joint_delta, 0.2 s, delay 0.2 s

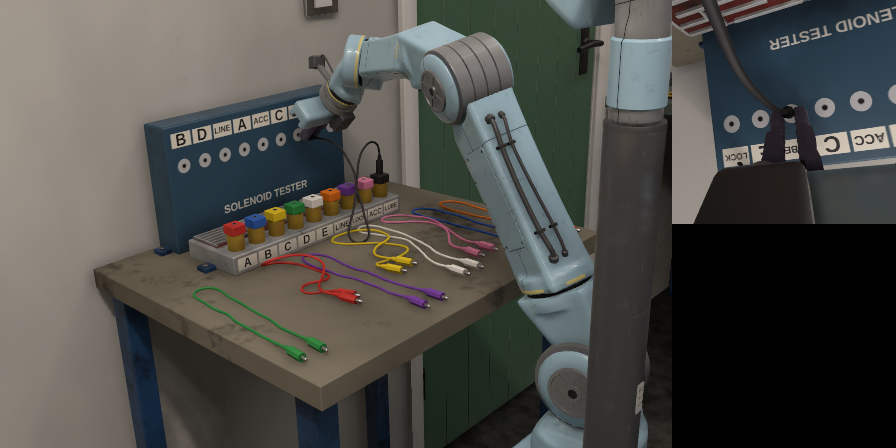R joints -8 24 -32 79 28 47 129, 695 -117 160, 71 1 -70, -1 100 1, 11. Torso joints 296. Camera -374 836 504, 69 -64 -34, -70 -72 -5

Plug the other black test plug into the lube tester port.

R506522501468500512505489
